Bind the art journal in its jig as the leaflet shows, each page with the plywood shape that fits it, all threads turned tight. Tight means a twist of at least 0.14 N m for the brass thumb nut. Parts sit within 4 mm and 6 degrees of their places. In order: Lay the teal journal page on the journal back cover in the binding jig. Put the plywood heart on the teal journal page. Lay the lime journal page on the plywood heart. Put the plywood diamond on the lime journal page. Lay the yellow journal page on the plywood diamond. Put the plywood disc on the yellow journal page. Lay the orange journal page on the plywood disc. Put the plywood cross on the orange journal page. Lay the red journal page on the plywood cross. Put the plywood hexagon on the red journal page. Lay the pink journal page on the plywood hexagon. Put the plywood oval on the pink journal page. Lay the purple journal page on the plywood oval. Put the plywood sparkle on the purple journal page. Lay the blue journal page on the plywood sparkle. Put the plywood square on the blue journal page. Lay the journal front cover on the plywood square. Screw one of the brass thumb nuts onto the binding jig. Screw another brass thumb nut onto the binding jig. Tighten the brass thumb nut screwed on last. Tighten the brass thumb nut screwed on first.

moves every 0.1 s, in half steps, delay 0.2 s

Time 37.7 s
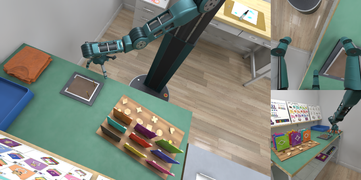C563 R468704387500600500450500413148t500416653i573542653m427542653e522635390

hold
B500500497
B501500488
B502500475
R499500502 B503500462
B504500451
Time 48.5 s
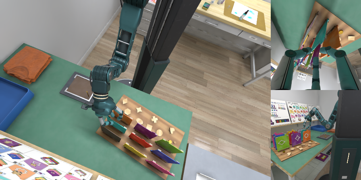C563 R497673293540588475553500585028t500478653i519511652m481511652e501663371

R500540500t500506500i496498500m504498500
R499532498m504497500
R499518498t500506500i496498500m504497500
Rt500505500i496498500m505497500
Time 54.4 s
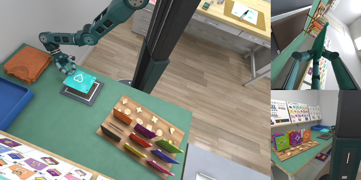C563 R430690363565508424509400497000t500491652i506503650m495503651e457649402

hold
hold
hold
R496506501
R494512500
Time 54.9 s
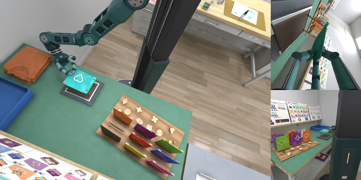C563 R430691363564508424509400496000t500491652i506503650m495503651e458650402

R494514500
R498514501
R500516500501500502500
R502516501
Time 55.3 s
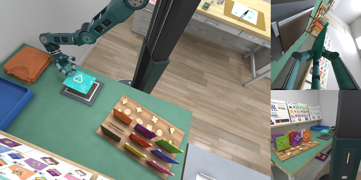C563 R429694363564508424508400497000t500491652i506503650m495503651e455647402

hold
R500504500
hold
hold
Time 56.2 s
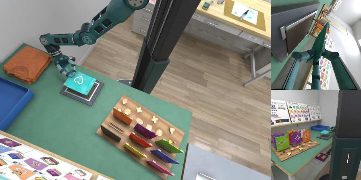C563 R429696363564518426513402487000t500490653i506504651m494504652e458650401

R506526493529500523500t500499499i501501499m499501499
R508528494528500525500t500499499i502501499m498501499
R507530492526498525500t500493499i509505501m492505500
R504530495527500523500t500490499i513508502m490506501
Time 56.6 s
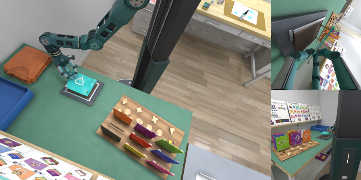C563 R430702362560543432528410468005t500487653i508505650m492505651e467656397

R491520508525500522500t500491499i513507502
R480508525521500519500t500497500i504503502
R472500531518500516500t500501500i499500501
R474498530513500512500
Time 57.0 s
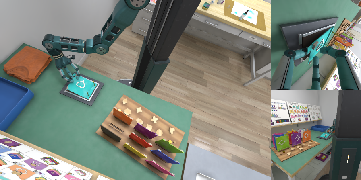C563 R429706364551563442541422453029t500476652i521512652m482510652e472659395

R483498520508500507500
R491500510505500504500
hold
R500500500
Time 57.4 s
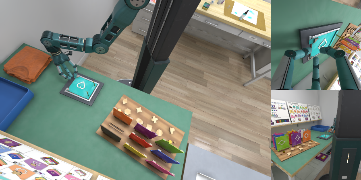C563 R425706369547570446545428447026t500478652i519511652m482510652e471658396

hold
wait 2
R505488483501494504500t500495500i505503500m495503500
R511474464503486511500
R520462441505480518500
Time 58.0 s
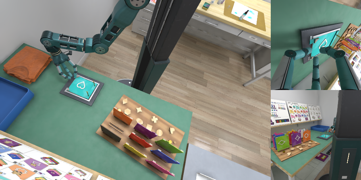C563 R425706369547570446546429447026t500478652i519511652m482511652e471658395

R530456428506476523500
R539456418508474523500
R546460416508472523500
R549466413505472525500
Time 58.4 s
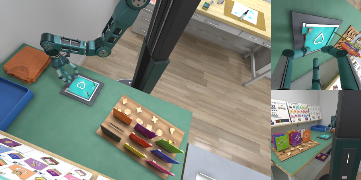C563 R429698356544578456563438453037t500473652i523513652m477513652e477661388

R554470412503472524500
R558472413504472522500
R559472415504472522500
R562472418503472524500
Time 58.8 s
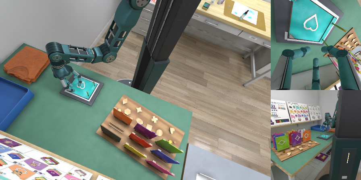C563 R439692339537588469581453465037t500473652i523514652m477513652e484662381

R565472422501472523500
R571470423501472523500
R576468427501472523500
R580468430501472523500
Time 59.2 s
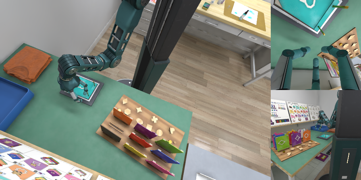C563 R452686322526594478593469481037t500473652i523514652m477513652e491662373

R581468432501474523500
R584468436501474523500
R586468436502476521500
R587468439502478521500
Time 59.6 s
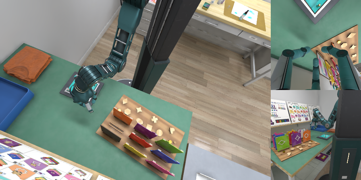C563 R468679308513598483599487499037t500473652i523514652m477513652e499660365

R589470441502478521500
R592474444504480520500
R594478445507484519500
R593482447509488519500
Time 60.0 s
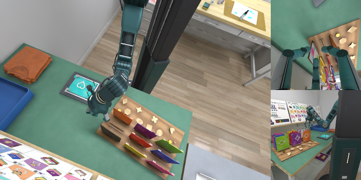C563 R486673295500599486599503516037t500473652i523514652m477513652e509657356

R590488450509490517500
R575494460509494513500
R554498472506496508500
R529498486503498505500
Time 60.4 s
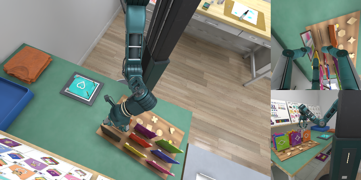C563 R505670284487599492596514525037t500473652i523514652m477513652e521650347

hold
hold
hold
hold
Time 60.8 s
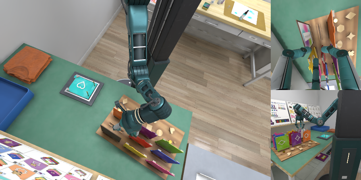C563 R510670282484599494595517526037t500473652i523514652m477513652e523649345

hold
B497500500
B488500500
B474500500
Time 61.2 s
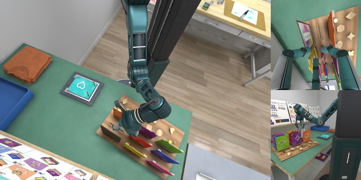C563 R510670282484599494595517526037t500473652i523514652m477513652e523649346

B461500500
R511498503 B449500500
B441500500
B436500500
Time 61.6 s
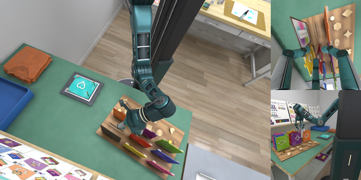C563 R520670285485599494595516526037t500473652i523514652m477513652e537649349

B434500500
B436500500
B441500500
B449500500
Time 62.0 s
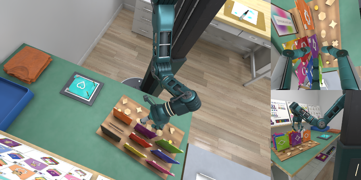C563 R547670292484599494595517526037t500473652i523514652m477513652e563649356

B458500500
B471500500
B486500500
hold
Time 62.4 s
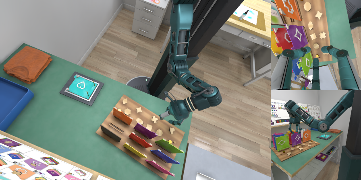C563 R567670297484598494595517526037t500473652i523514652m477513652e580649361

hold
R494502498 B500500500
R502510501e500510500
R506522502e500524500
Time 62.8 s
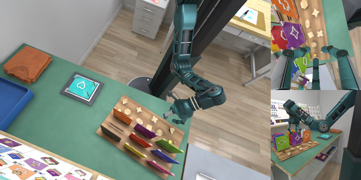C563 R567670297484599494595517526037t500473652i523514652m477513652e581649361

R504538501e499538502
R498550499e499544504
R496552499e499546504
R498546499e499544502
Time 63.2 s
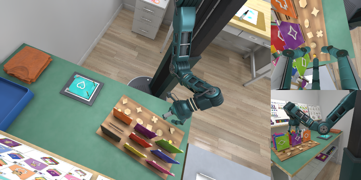C563 R569676297484599494595517526037t500473652i523514652m477513652e581655361

R502542501e500544500
R504542501e500544500
R502544501e500544500
R498542499e500544500
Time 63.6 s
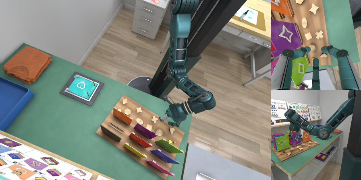C563 R568686297484599494595517526037t500473652i523514652m477513652e581665362

R498544501e500544500
R498542501e500544500
R500538500e501542498
R500526500e502534494
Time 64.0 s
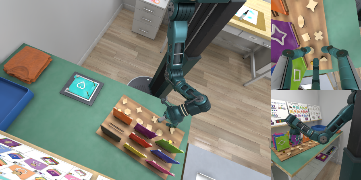C563 R568695297484599494595517526037t500473652i523514652m477513652e581674362

hold
hold
hold
hold
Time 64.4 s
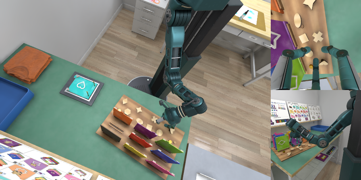C563 R568699297484599494595517526037t500473652i523514652m477513652e581678361

hold
R524504489503500505500
R548508473508498509500
R570514461512498514500
